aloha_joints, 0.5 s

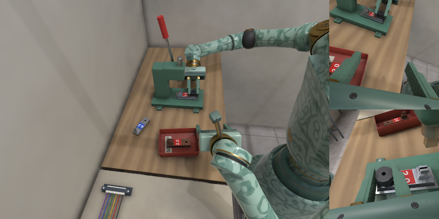R joints 76 41 -68 76 -72 82 -106, 568 -114 52, -15 89 -43, 99 17 0, 28. L joints 40 39 -11 125 -122 98 -56, 475 136 133, 20 -82 -54, -97 -24 0, 80. Torso joints 203. Base. Camera 505 524 645, 21 -64 -74, -97 -24 -7
[0.698, 0.673, -0.195, 2.181, -2.126, 1.704, -0.983, 0.73, 1.326, 0.708, -1.179, 1.319, -1.250, 1.436, -1.858, 0.25, 0.203, 0.000, 0.000, 0.000]

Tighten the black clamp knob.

[0.699, 0.673, -0.194, 2.184, -2.127, 1.704, -0.981, 0.73, 1.232, 0.841, -1.137, 1.578, -1.220, 1.057, -1.517, 0.00, 0.203, 0.000, 0.000, 0.001]
